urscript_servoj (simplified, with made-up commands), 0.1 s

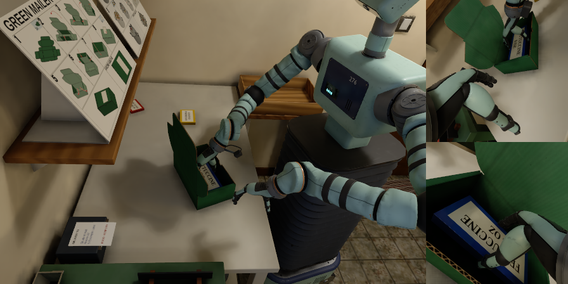R joints 38 20 -45 88 36 -83 71, 517 -63 41, 0 0 -100, 99 13 0, 71, tips 13 -1 104, 18 84 106, 4 81 106. L joints 62 70 -79 119 59 -47 57, 440 178 132, 0 0 -100, -80 60 0, 81, tips 12 10 103, 17 -89 104, 3 -90 105. Torso joints 300. Base. Camera 776 648 824, -29 -72 -64, -95 31 8
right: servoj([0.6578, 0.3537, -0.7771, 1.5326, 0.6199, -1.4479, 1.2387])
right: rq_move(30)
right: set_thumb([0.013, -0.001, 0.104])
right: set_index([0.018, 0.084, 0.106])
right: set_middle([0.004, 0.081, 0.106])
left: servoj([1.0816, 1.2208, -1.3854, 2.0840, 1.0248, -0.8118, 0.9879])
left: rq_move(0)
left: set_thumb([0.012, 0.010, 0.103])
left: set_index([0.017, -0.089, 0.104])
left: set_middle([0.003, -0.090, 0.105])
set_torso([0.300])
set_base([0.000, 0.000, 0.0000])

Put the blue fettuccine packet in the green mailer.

right: servoj([0.6507, 0.3485, -0.8036, 1.4813, 0.5773, -1.3717, 1.2302])
right: rq_move(77)
right: set_thumb([0.014, 0.025, 0.103])
right: set_index([0.016, 0.070, 0.108])
right: set_middle([0.003, 0.073, 0.105])
left: set_thumb([0.012, 0.009, 0.103])
set_base([0.000, 0.000, -0.0003])
